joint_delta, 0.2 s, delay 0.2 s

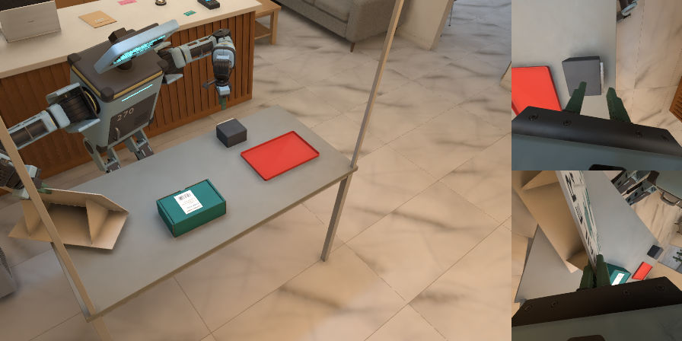R joints 144 100 -97 92 -60 116 -22, 302 -549 1085, -3 53 -85, -45 75 49, 3. L joints 137 76 -103 132 100 -93 -68, 358 332 1016, 0 -1 -100, -83 55 -1, 38. Torso joints 430. Base. Camera 1468 -903 2178, -42 58 -70, 79 61 4

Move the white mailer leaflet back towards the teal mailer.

R442488536566538496476498 L500500500501500501501500 B500500500
